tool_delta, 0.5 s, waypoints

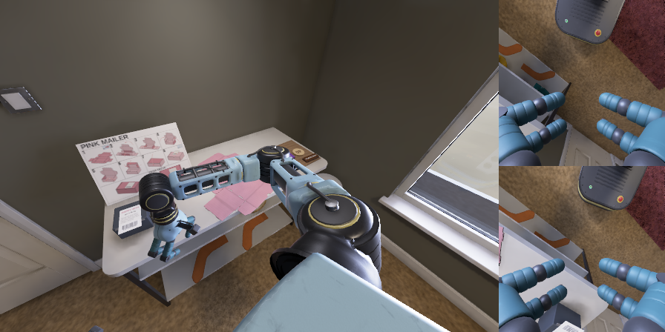R -213 506 235, -2 100 -7, -29 -7 -95, 36, tips 19 -26 111, 19 26 111, -19 27 111, -19 -26 111. L -293 507 -23, 2 100 7, -30 7 -95, 36, tips 19 26 110, 19 -26 110, -19 -26 110, -19 26 110. Base. Head -54 39. Camera 659, 0 64 77, 100 0 0

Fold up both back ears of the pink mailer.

R500499500500500500501t500500500i500500500m500500500r500500500 L501499500500500500501t500500501i500500500m500500501r500500500 B555396448
